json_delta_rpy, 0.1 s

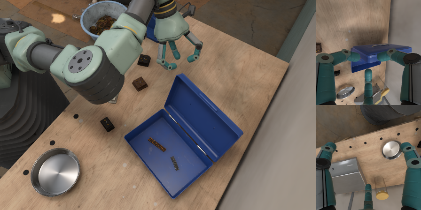R 380 42 328, 0 0 -100, 0 100 0, 142, tips 0 -82 147, 71 41 147, -71 41 147. L 177 662 237, 43 23 -87, 33 86 39, 41, tips 0 29 133, 24 -14 133, -25 -14 133. Camera 588 504 824, -44 10 -89, 20 98 1

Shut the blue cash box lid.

{"right": {"position": {"x": 0.4, "y": 0.2, "z": -0.1}}, "left": {"position": {"x": 2.1, "y": -0.4, "z": -2.3}, "rotation": {"roll": 0.0, "pitch": -0.2, "yaw": -0.2}, "grip": 0.53, "thumb": {"thumb_x": 0.0, "thumb_y": 4.9, "thumb_z": 3.9}, "index": {"index_x": 2.7, "index_y": -1.8, "index_z": 2.0}, "middle": {"middle_x": -2.7, "middle_y": -1.4, "middle_z": 1.5}}}
